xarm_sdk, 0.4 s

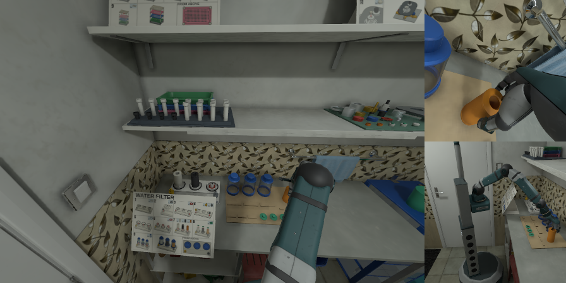R 505 -515 110, 0 0 -100, 64 -77 0, 42, tips 15 8 124, 15 86 126, 6 44 74. Base. Camera 27 148 847, 83 -23 -50, -27 -96 0
arm.set_servo_cartesian([504.9, -514.8, 109.9, -179.9, 0.0, 39.6])
arm.set_gripper_position(369)
arm.move_thumb(15.4, 8.1, 124.5)
arm.move_index(15.4, 85.9, 125.5)
arm.move_middle(6.3, 43.7, 74.1)
base.move(0.0, 0.0, 0.0)

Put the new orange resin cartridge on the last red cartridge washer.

arm.set_servo_cartesian([504.2, -515.0, 109.9, -179.9, 0.0, 39.7])
arm.set_gripper_position(313)
arm.move_thumb(15.4, 12.1, 124.5)
arm.move_index(15.4, 80.9, 125.5)
arm.move_middle(6.4, 43.7, 74.3)
